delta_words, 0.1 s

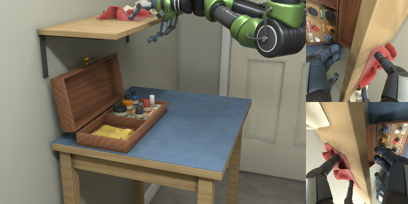R 1 202 1488, -74 66 12, 60 73 -34, 83, tips 0 -51 146, 12 49 146, -12 49 146. L -38 204 1375, -68 66 32, -67 -73 8, 84, tips 0 52 145, 12 -49 146, -12 -49 147. Base. Camera 559, 0 33 94, 100 0 0

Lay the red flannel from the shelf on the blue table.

R right 17 down 2 near 6 tipaway 0 close 3t500503500i500500500m500500500 L right 16 down 1 near 5 tipaway 0 close 4t500496500i500500500m500500500
